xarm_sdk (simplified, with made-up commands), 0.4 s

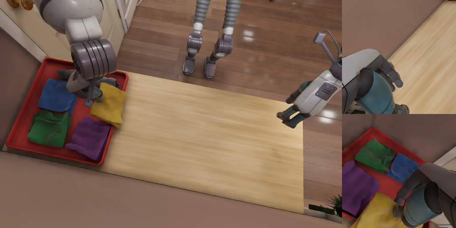R 767 -449 133, 1 20 -98, -10 -97 -20, 0, tips 24 54 151, 29 75 153, 5 67 154. L 720 198 177, -7 2 -100, -92 38 7, 40, tips 21 -28 153, 30 -88 154, 6 -88 154. Base. Camera 980 -177 765, -29 -1 -96, -14 99 3
right.set_servo_cartesian([767.4, -448.8, 133.4, -168.5, 0.3, -5.7])
right.set_gripper_position(0)
right.move_thumb(23.5, 54.4, 150.8)
right.move_index(29.2, 75.5, 153.0)
right.move_middle(4.6, 66.8, 154.0)
left.set_servo_cartesian([720.0, 198.5, 176.9, 175.8, -0.2, -112.2])
left.set_gripper_position(288)
left.move_thumb(21.4, -27.6, 153.0)
left.move_index(29.8, -88.0, 154.5)
left.move_middle(5.7, -88.5, 154.0)
base.move(0.0, 0.0, 0.0)

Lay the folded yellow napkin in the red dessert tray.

right.set_servo_cartesian([764.3, -487.6, 109.6, -165.6, 0.1, -5.7])
right.set_gripper_position(4)
right.move_thumb(25.5, 79.7, 138.2)
right.move_index(29.1, 58.7, 146.9)
right.move_middle(6.1, 56.2, 148.9)
left.set_servo_cartesian([720.1, 198.5, 176.8, 175.8, -0.2, -112.2])
left.set_gripper_position(289)
left.move_thumb(21.6, -27.3, 153.0)
left.move_index(29.7, -88.5, 154.4)
